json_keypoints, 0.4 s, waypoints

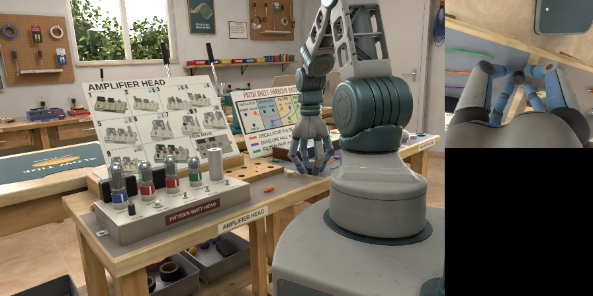R 307 -386 21, 0 0 -100, 72 69 0, 36, tips 0 -28 158, 27 0 158, 0 27 158, -27 0 158. Base. Camera -31 525 306, 57 -79 -22, -82 -58 -7
{"arm": {"points": [307.0, -386.6, 141.0, 286.8, -405.6, 21.0, 327.0, -367.1, 21.1], "thumb": [0.0, -27.6, 157.6], "index": [27.4, 0.0, 157.7], "middle": [0.0, 27.0, 158.0], "ring": [-27.1, 0.0, 157.6]}, "base": [0.0, 0.0, 0.000]}

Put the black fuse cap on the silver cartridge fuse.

{"arm": {"points": [307.0, -386.7, 141.3, 292.9, -399.8, 21.3, 321.0, -373.0, 21.3], "thumb": [0.0, -19.0, 157.6], "index": [17.5, 0.0, 157.8], "middle": [0.0, 17.2, 158.0], "ring": [-17.9, 0.0, 157.7]}}
